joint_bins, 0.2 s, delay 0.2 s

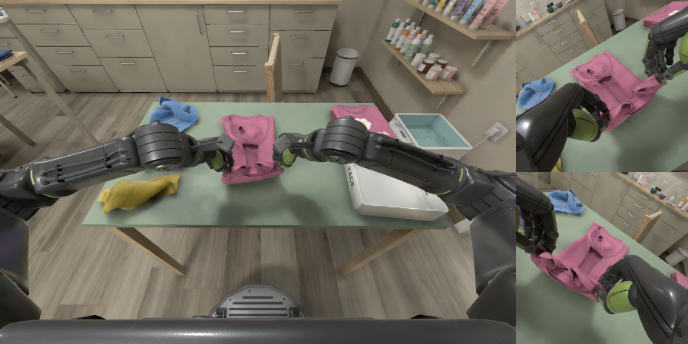R joints 65 43 -67 126 47 -75 68, 442 -57 108, 0 25 -97, 97 25 6, 0, tips 17 46 121, 20 61 126, 3 58 125, -12 53 122, -28 55 109. L joints 67 47 -70 131 47 -79 79, 426 83 110, -1 -26 -97, -99 10 -1, 0, tips 18 -46 121, 24 -60 126, 4 -54 124, -13 -51 121, -28 -54 109. Torso joints 359. Base. Head 0 52. Camera 97 0 521, 62 0 -79, 0 -100 0

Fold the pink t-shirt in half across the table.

132 124 132 118 135 128 126 0 128 128 128 128 128 128 128 128 128 128 128 128 128 128 128 131 127 133 119 135 130 124 2 128 127 128 128 129 127 128 128 128 128 129 128 128 128 128 128 128 128 128 128 128
